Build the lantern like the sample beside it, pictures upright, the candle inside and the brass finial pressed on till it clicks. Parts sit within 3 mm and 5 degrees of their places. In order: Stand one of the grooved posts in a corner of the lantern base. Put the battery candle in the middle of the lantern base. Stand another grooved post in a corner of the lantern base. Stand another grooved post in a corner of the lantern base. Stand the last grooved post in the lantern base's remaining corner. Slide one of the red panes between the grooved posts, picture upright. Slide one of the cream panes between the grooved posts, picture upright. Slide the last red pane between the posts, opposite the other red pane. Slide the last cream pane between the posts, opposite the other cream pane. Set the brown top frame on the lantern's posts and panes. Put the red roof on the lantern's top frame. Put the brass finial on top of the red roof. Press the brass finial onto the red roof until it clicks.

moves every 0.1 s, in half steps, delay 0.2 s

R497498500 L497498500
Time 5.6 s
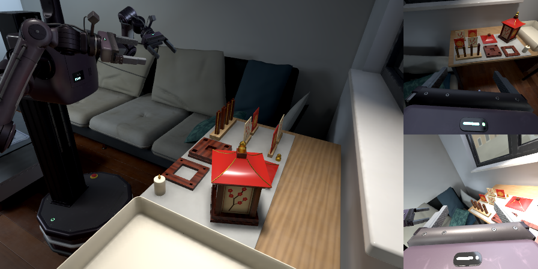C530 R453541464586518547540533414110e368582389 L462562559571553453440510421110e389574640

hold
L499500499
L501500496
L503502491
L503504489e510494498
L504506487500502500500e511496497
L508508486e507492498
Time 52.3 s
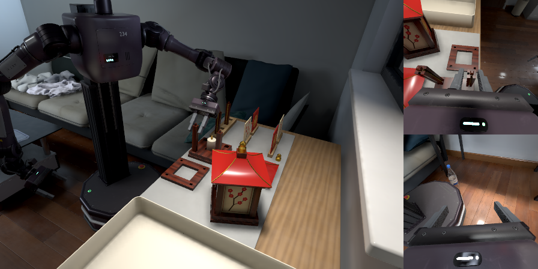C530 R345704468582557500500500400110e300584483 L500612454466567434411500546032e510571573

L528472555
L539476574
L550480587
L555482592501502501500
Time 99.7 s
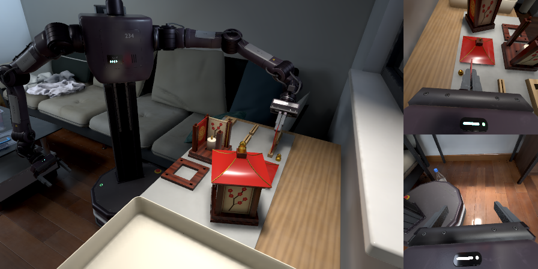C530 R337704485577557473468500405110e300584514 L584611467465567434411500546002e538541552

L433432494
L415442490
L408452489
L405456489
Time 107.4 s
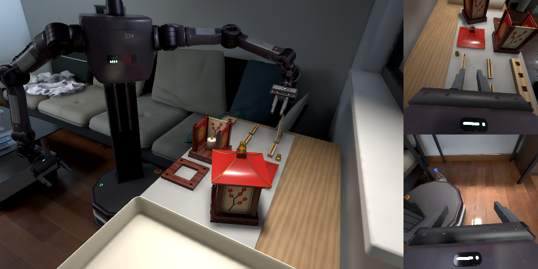C530 R337704485577557473468500405110e300584514 L593606496465567434412500547028e538538562

L524504518
hold
L500498503
hold
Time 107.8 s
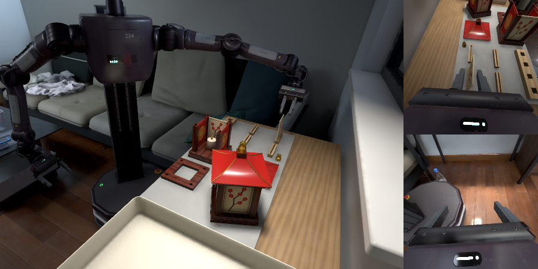C530 R337704485577557473468500405110e300584514 L603609502465567434412500547028e538547552

hold
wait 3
L496496501
hold
hold
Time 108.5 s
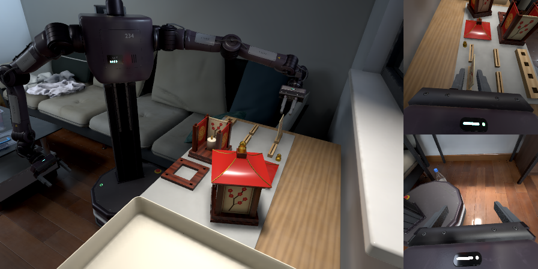C530 R337704485577557473468500405110e300584514 L603609503465567434411500546028e538548552

L497498500
L497498500500500500506
hold
hold
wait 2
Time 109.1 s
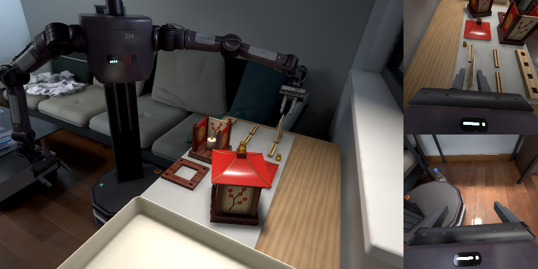C530 R337704485577557473468500405110e300584514 L603609503465567434411500546029e538547552

hold
L491508492
L487518482
L485524475
L483526472
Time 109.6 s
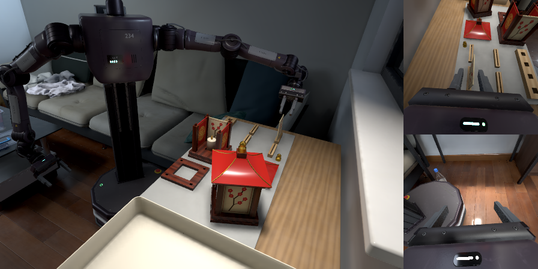C530 R337704485577557473468500405110e300584514 L603610502465567434411500546034e538547552

L483522475
L487516482
L493508490
hold
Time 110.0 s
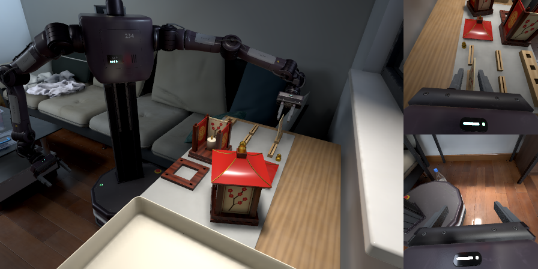C530 R337704485577557473468500405110e300584514 L600615496465567434411500547034e538548552

hold
L497498503500500500466
hold
hold
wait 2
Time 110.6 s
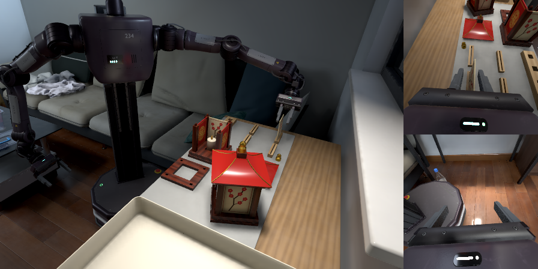C530 R337704485577557473468500405110e300584514 L599617495465567434411500546034e538549551

hold
hold
hold
L497494500
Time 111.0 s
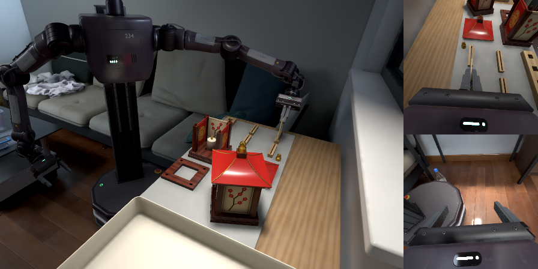C530 R337704485577557473468500405110e300584514 L599617495465567434411500546002e538549551

L499480501
L497460500
L490436496500496500500
L480422492500490500500
